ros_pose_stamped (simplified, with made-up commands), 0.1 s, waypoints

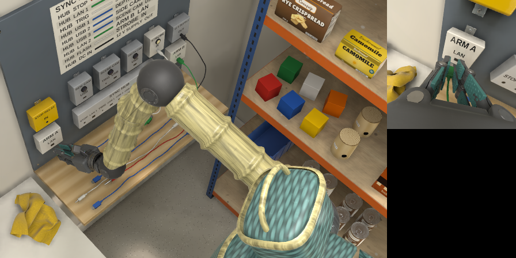R 854 -42 171, 88 17 -45, 18 -98 -1, 16. Base. Camera 41 466 1696, 30 -48 -82, -76 -65 11
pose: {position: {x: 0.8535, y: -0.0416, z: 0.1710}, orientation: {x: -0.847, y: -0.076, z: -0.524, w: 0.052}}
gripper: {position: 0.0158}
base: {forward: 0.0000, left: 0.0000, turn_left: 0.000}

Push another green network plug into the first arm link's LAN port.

pose: {position: {x: 0.8572, y: -0.0390, z: 0.1754}, orientation: {x: -0.849, y: -0.034, z: -0.526, w: 0.026}}
gripper: {position: 0.0000}
